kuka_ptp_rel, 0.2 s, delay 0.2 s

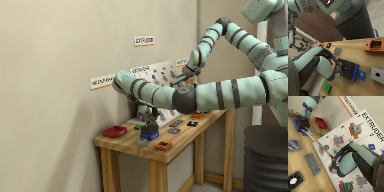R joints 138 66 -122 127 83 -59 109, 502 -137 123, -1 0 -100, 99 10 -1, 0, tips 15 29 91, 15 49 92, 5 29 64. L joints 88 26 -43 45 151 -138 -45, 579 75 65, -1 0 -100, 74 67 -1, 5, tips 15 -27 91, 16 -53 92, 5 -37 61. Torso joints 164. Base. Camera 296 1050 404, 29 -93 -22, -96 -29 -4

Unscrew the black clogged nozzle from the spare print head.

R: PTP_REL {A1 0.03, A2 -0.04, A3 0.01, A4 0.02, A5 0.03, A6 -0.04, A7 0.06}
L: PTP_REL {A1 -0.05, A2 0.07, A3 0.01, A4 0.13, A5 0.02, A6 0.01, A7 0.04}
L: GRIP(0.0)
L: SET_thumb({thumb_x 0.0, thumb_y -2.0, thumb_z 0.0})
L: SET_index({index_x -0.2, index_y 2.0, index_z 0.0})
